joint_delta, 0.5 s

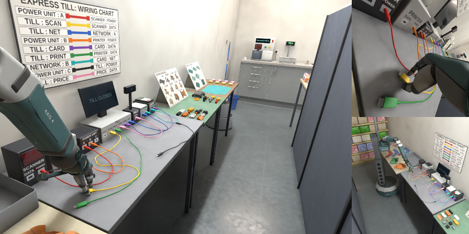R joints 50 71 79 -8 -16, 483 -504 816, -11 -13 -99, 79 -61 0, 14, tips 15 26 124, 15 67 126, 7 43 75. Torso joints 751. Base. Camera -150 -241 1343, 63 -69 -36, -73 -68 5

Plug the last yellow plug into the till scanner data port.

R500503498499500491t500506500i500492500m500500500 B500500500
